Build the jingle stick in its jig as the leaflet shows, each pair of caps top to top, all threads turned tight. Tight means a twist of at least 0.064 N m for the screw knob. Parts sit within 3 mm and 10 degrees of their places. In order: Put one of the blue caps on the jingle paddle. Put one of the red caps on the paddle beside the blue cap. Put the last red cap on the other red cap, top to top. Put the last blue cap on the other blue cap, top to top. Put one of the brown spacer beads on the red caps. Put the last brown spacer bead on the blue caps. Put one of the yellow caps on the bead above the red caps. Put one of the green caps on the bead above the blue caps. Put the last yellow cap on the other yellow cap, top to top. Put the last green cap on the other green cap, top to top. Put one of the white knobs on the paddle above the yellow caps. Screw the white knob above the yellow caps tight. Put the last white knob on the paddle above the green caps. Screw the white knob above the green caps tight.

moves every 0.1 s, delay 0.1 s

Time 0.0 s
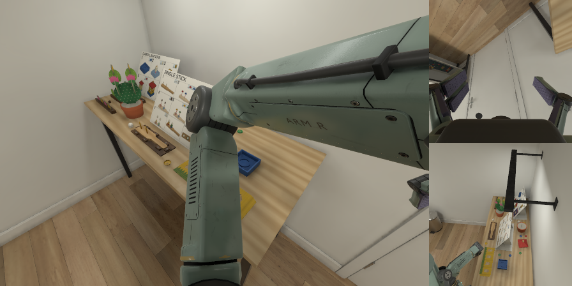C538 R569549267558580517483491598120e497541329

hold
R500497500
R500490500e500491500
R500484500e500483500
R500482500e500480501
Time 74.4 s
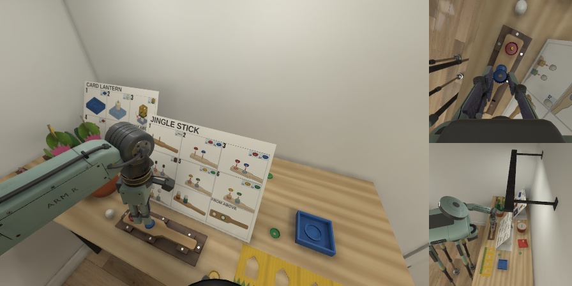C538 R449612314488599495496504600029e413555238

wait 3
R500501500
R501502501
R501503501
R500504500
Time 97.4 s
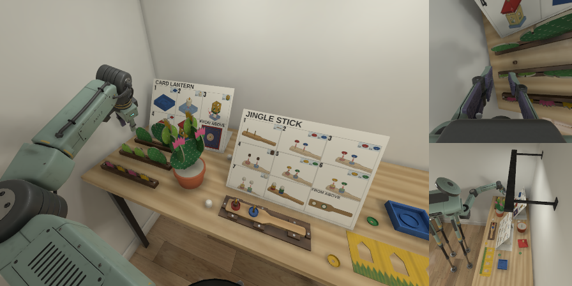C538 R409596400476590536576541450032e422565291

R498554514484502492500e524516538
R500549508484502492500
R501539504485502493500
R501529501486502494500
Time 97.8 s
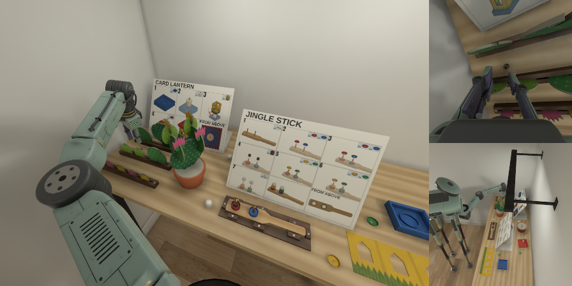C538 R408615404487598518578521441032e429570303

R502517500490501495500
R502508500495501497500
R501503500
R500501500
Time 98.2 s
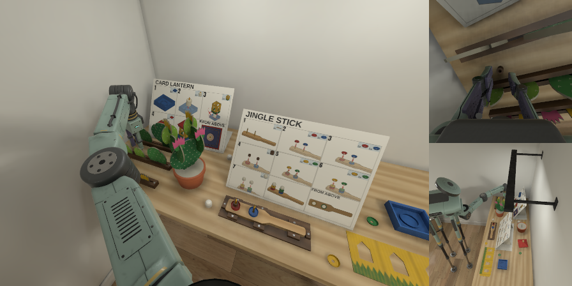C538 R408622404494600506578509438032e440572315

hold
hold
R500505502
R500510503500500500496
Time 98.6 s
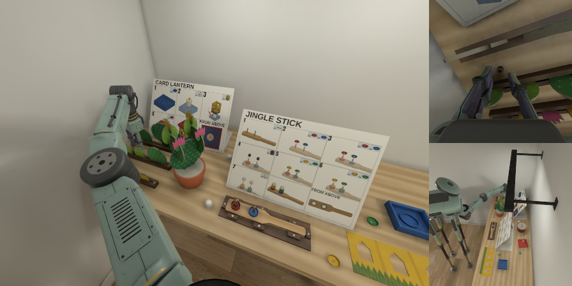C538 R408622404493600506578509438032e440572315

R500513503
R500513502
R500510501
R500506500
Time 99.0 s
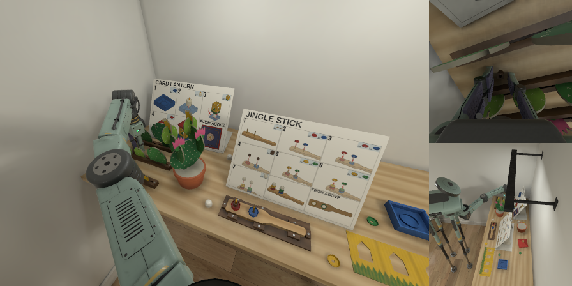C538 R408627405493600506578509438028e442574316

hold
hold
hold
R500500500500500500481
hold
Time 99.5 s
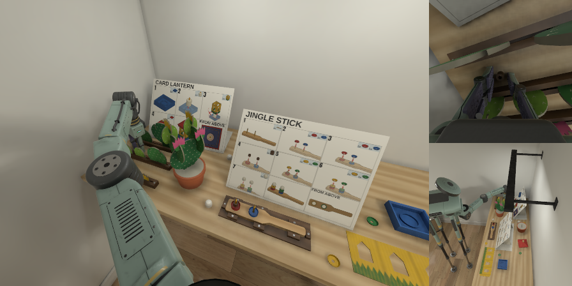C538 R408628405493600506578509438028e441575316

hold
hold
hold
hold
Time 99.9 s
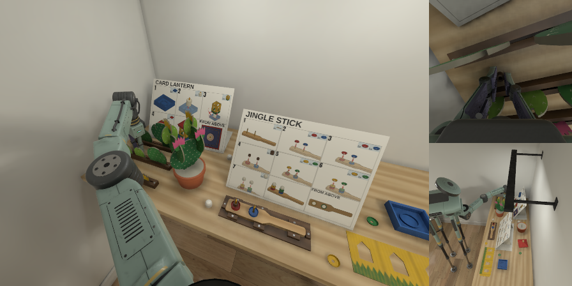C538 R408628405493600506578509438014e441575316

R500494501502499501500
R500484501506499504500
R499470500510499506492e470489470
R500457498514499507500
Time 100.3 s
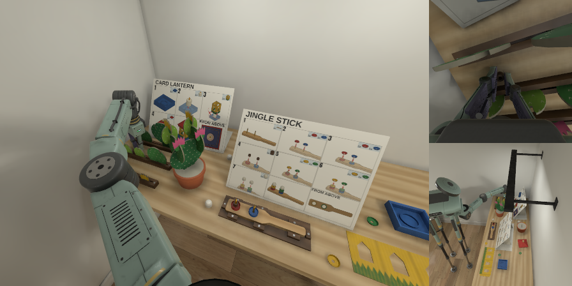C538 R408625405490599510578514439014e437575313

R501447497516498508500
R502442496517498508500
R504443493516498508500e480480465
R506444489516498508500e482479464
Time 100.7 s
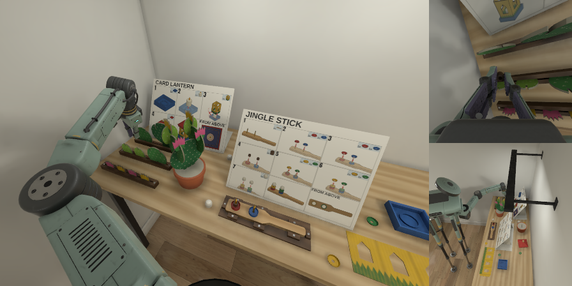C538 R408604404478593530576536446014e425568298

R508446484517499508500e483481463
R510447479517499508500e484484460
R513455473515499508500e486487460
R517462466514499507500e487490458
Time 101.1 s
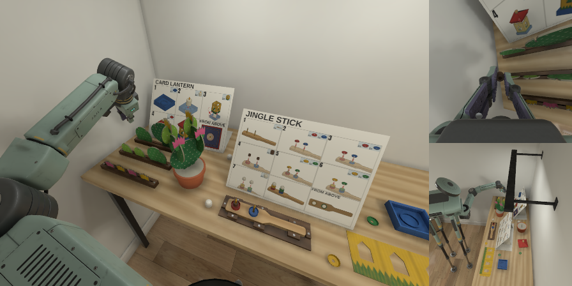C538 R412578396465577553571559461013e417558277

R520472458511498505500e488494456
R522484453507498503500e490498459
R524497451502498500500e493499463
R524507449497498498500e495500467
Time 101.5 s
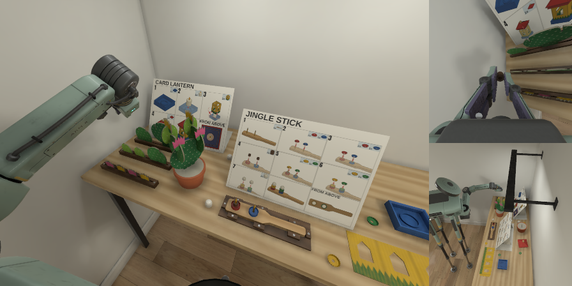C538 R420568381458566563567569472013e413556263

R525513449493498495500e497500474
R527515452489499492500e498500481
R531517453486499490500e500497488
R534518455484499488500e501496494
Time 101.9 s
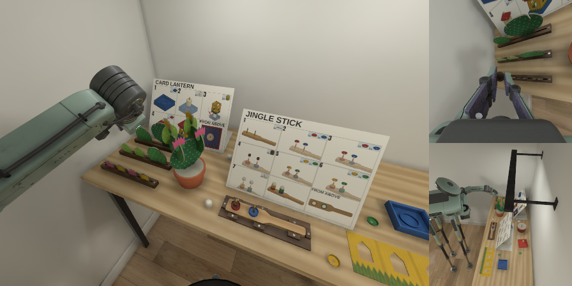C538 R431572360461572557571563469013e412556251

R538518459483498488500e502493502
R541518462482498488500e501494507
R545518465482499488500e505484508
R548517469483499487500e508477508
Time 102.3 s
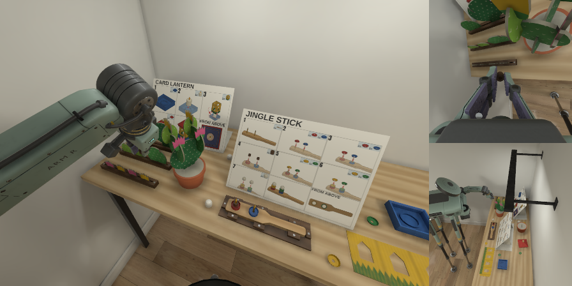C538 R449580340474589537582540459013e413552250

R551517473483499488500e509479517
R552516479484499490500e508487529
R555516483485498492500e509490539
R555515487487498494500e511494545
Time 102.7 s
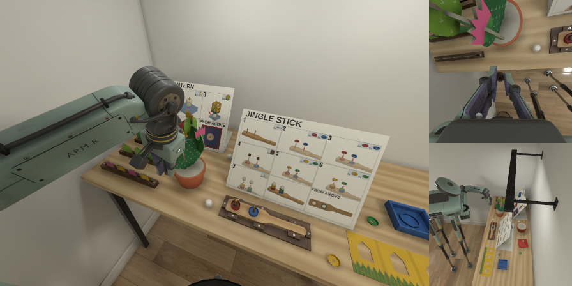C538 R468586331486597518587520454013e416546256

R556514490491498496500
R556514494
R558514496498499499500e522490547
R558515496499498499500e525502555
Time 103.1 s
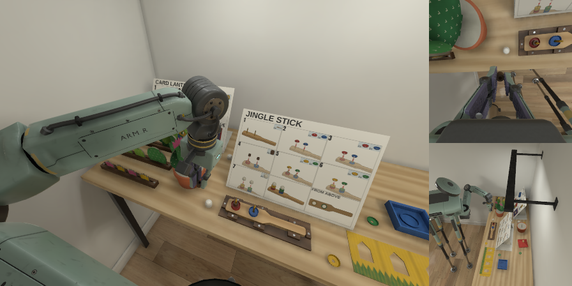C538 R491592327491599505589510455013e422542274

R557516497500498498500e527508555
R555518497503498498500e529512553
R550518497504498498500e530513547
R545520497503499497500
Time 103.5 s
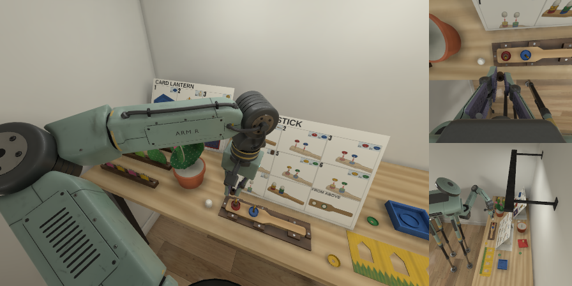C538 R515599325491599505590510458013e433543297

R534520498500499498500
R522518498497499500500
R510514500496499501500
R503510500
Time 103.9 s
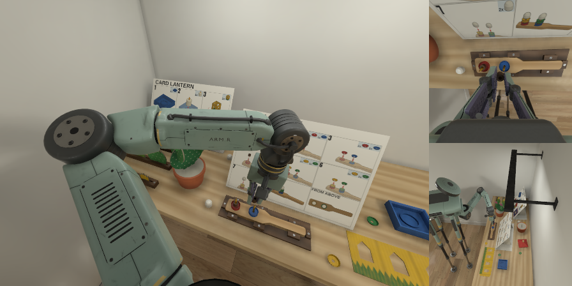C538 R529608325492600506591509460013e444545311

R501506500
R500504500
hold
hold
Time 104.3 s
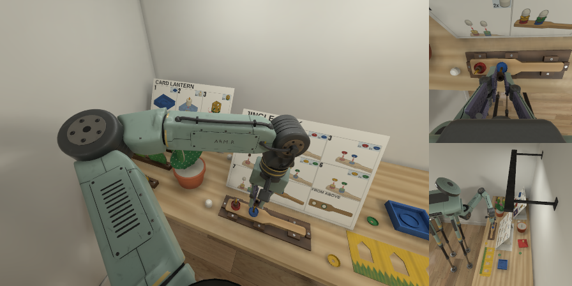C538 R530611325492600504591509460013e446547312

hold
R500501500
R499502499
R499503499
R499504499
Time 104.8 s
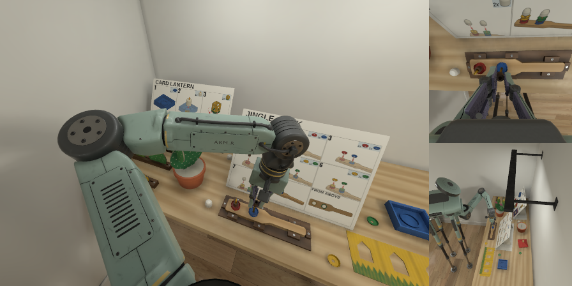C538 R530612324492600504591509460013e445547312

R499505500
R500505500
R500505500
R500505500
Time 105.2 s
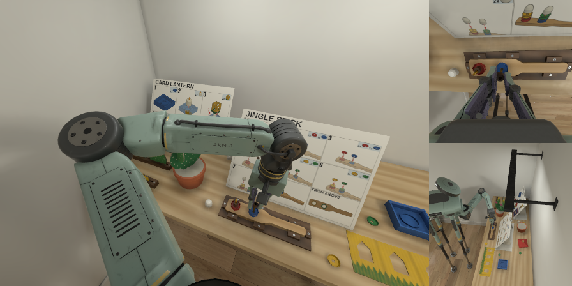C538 R530613324492600504591509460013e445548313

R500505500
R500505500
R500500500
hold
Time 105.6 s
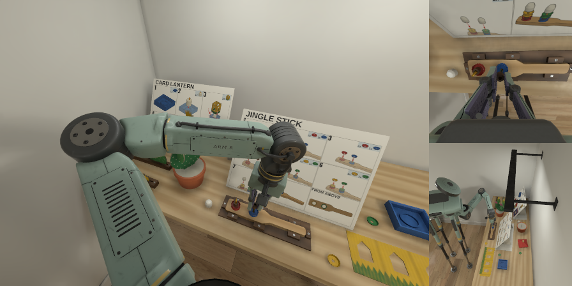C538 R530615324492600504591509460013e445549313

hold
hold
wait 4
R501501499
R501503499
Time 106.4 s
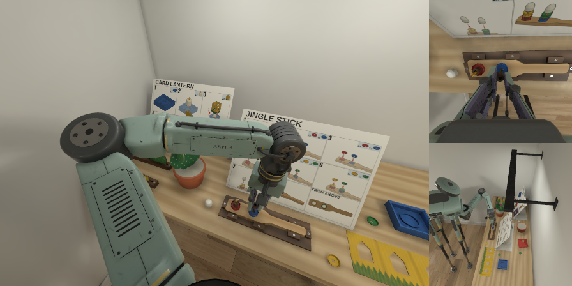C538 R530614324492600504591509460013e445549313

R500505500
R499505500
R500505500
R500506500
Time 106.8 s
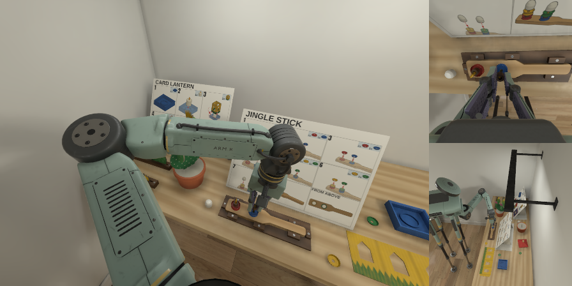C538 R530616324492600504591509460013e445550313

R500506500
R500505500
R500505500
R500505500
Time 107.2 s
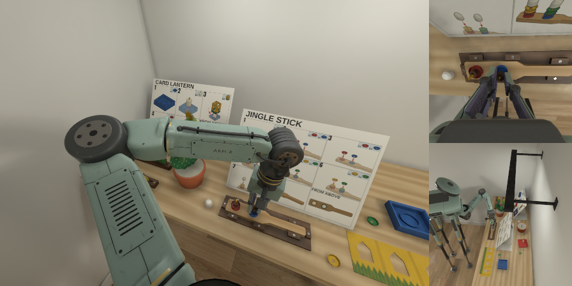C538 R530618324492600504591509460013e445551314

R500505500
R500504500
R500502500500500500515
hold
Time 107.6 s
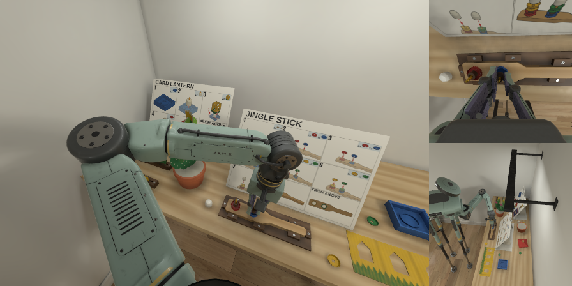C538 R530621324492600504591509460013e445552314

hold
hold
hold
hold
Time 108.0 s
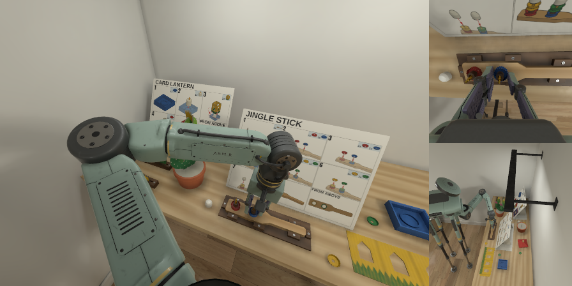C538 R530621324492600504591509460029e445552314

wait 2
R500491500
R500480499500500500517
R496469496e495486490
R491462492499499499500e489485484
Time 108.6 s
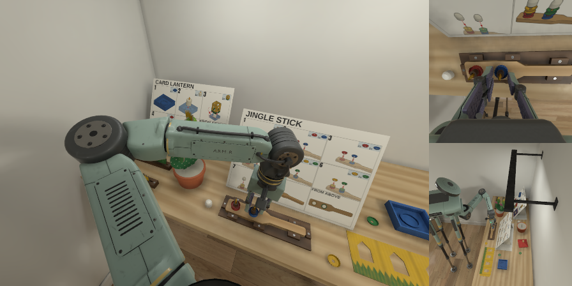C538 R530617324492600504591509460029e445550313

R482462485499497498500e479489476
R473464478499497498500e471495469
R468469473498497497500e467500463
R468473472498497497500e468505463
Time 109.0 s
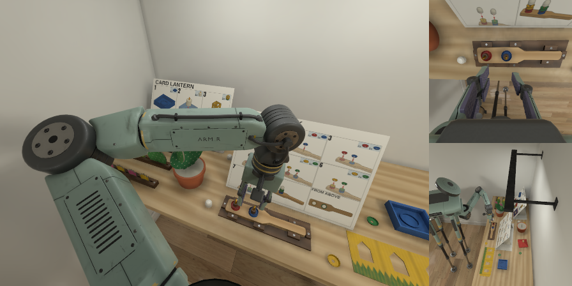C538 R521599316495600503593506463046e434546299

R470477474498497498500e472507466
R476483480498497498500
R484488486498497498500
R490493491498498499500
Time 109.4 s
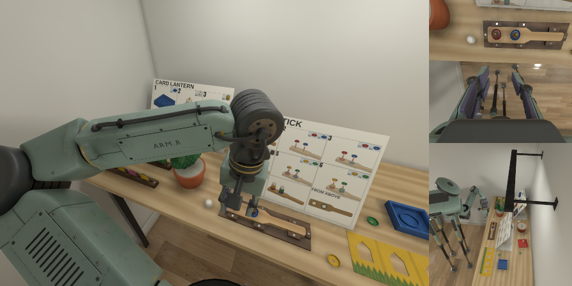C538 R510590307499600501594501467046e424549287

R495497495
hold
hold
hold
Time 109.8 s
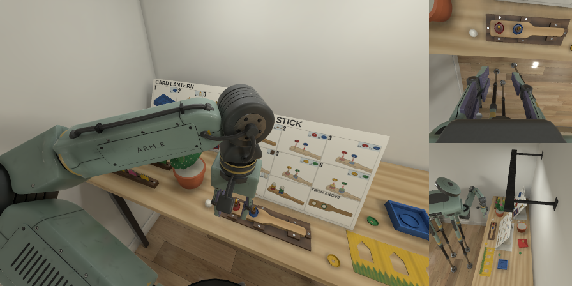C538 R509589305500600500595500468046e423549286

B501499500
B502495500
B504489500
B507482499
B509476499
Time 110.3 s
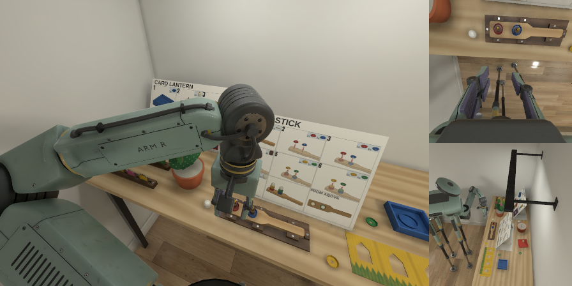C538 R509589305500600500595500468046e425549286

B511472499
B513467499
B515464498
B516461498
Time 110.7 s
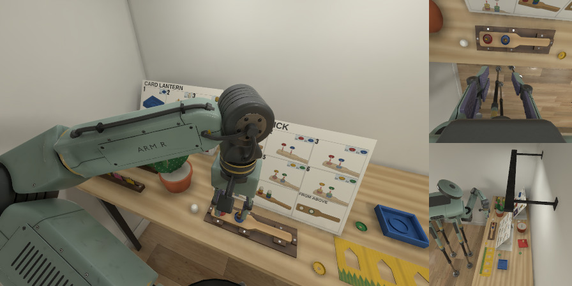C538 R509589305500600500595500468046e425549287

B516459498
B516458499
B517456499
B517456499
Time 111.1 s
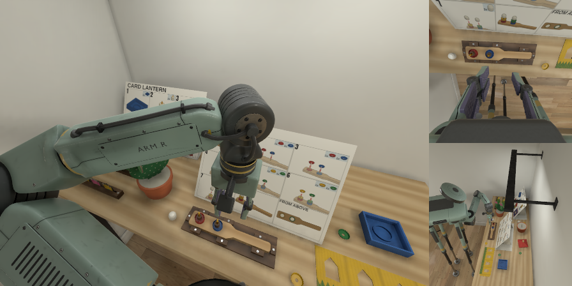C538 R509589305500600500595500468046e423549286

B517458498
B516461498
B515464498
B512468499
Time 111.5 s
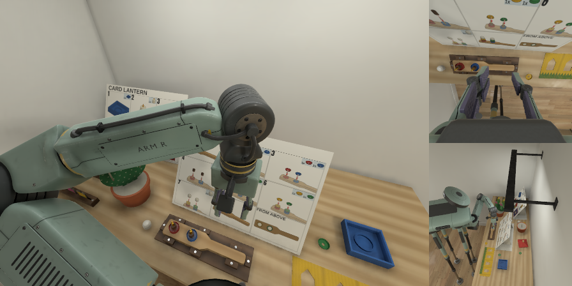C538 R509589305500600500595500468046e423549286

B511472499
B509477499
B507483499
B504490500
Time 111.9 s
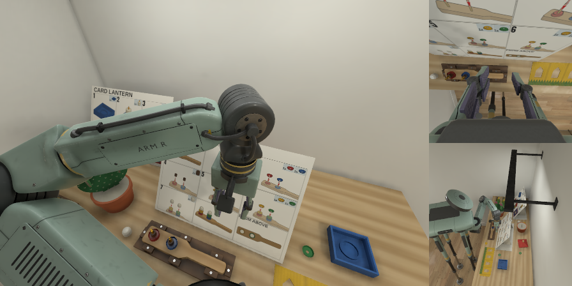C538 R509589305499600500595500468046e424549286

B502495500
hold
hold
R500489500
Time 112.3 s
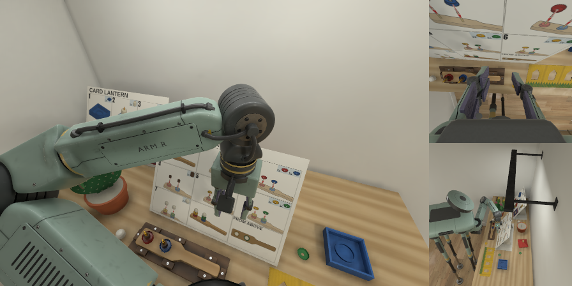C538 R509589305500600500595500468046e423549286

R499477501500499500500
R499462505
R497453509500499500500
R494449516500498500500
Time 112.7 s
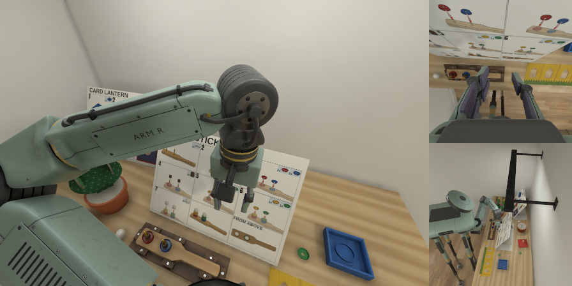C538 R508577306500600500595500469046e426544286

R490451524500498500500e510480499
R487456533500498500500e511484504
R485464540501498501500e510489507
R482472548508498501500e507494505
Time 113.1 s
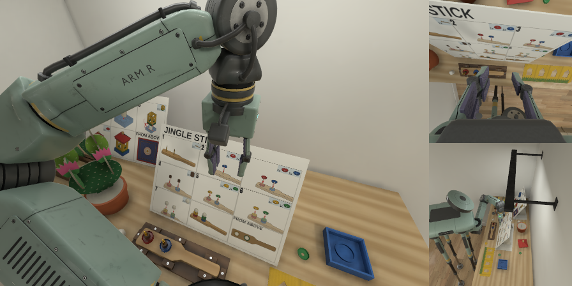C538 R504559315500600500596500471046e429538286

R481482552515498500500e500493493
R479488555519498501500e496492486
R478494556520498502500e495498489
R478499557521498502500e494508496
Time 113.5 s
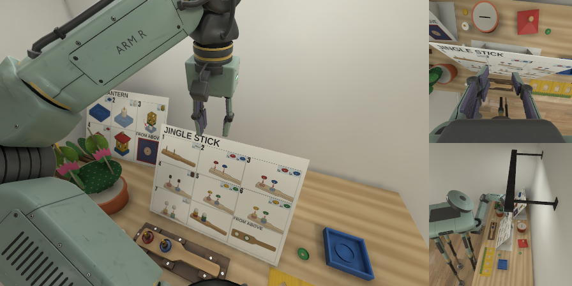C538 R496550336500599516597505474046e430535285

R478503556520498503500e492513499
R478506556520498503500e492514500
R478509556520498503500e491522505
R479513555518498503500
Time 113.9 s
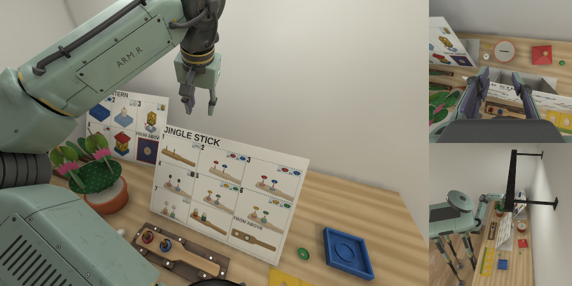C538 R487551359495590542597515480046e428539285

R480517554514498503500
R480521552
R481526550501498500500
R482533546493498499500e510512524
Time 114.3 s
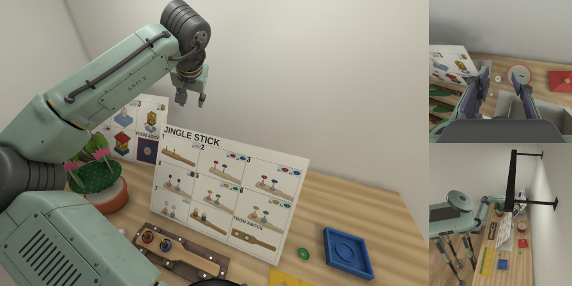C538 R478557381491581558597521485046e426547290

R484539541487498498500e516509528
R486545535484499498500e518509528
R489550529483499497500e520510529
R491553522482498497500e520513527
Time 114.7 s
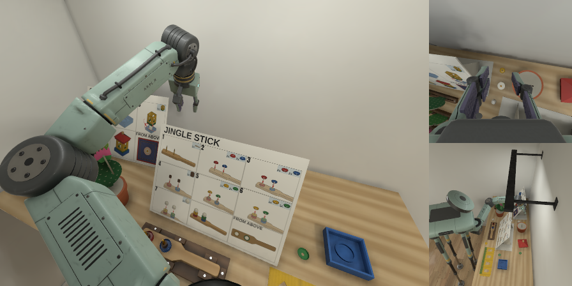C538 R471572398492590543598516485046e432552301

R494554515482498497500e521518528
R496550509482498497500e522518527
R498541504483498497500
R500528501485499497500
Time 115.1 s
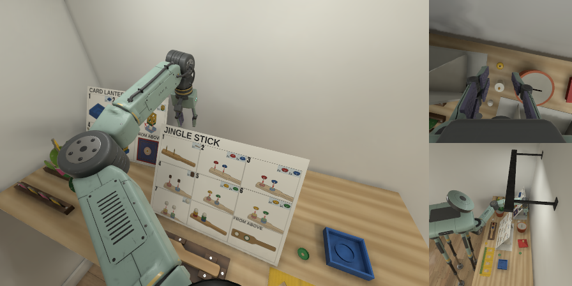C538 R468594405497598517599506484046e441559313

R500518500488499498500
R500509499
R500504499498500500500
R500501500
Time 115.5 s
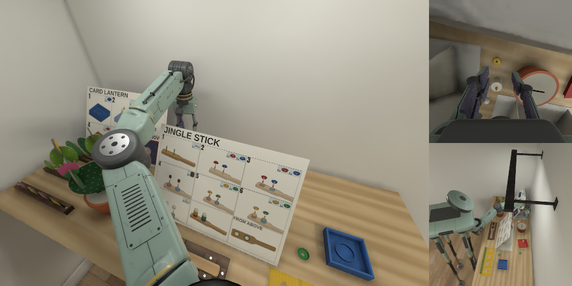C538 R468603405500600500599500485046e448562320

hold
hold
hold
hold
Re500487497
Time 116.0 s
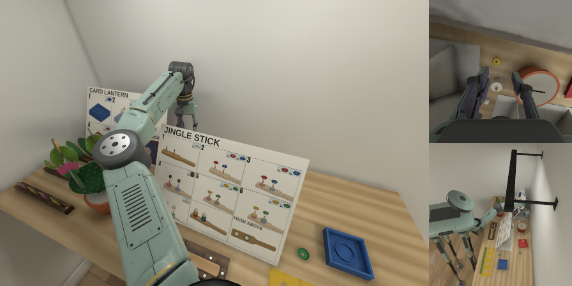C538 R468603406500600500599500485046e448563320

Re501478495
Re503474495
Re505474495
R500500500500500500500e508472495
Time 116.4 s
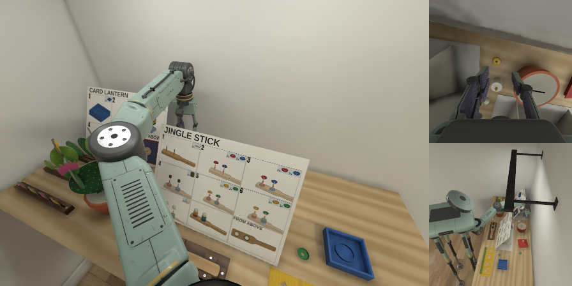C538 R468603406500600500599500485046e449555318

Re510474496
Re511476497
R500499500e512478497
Re514479498
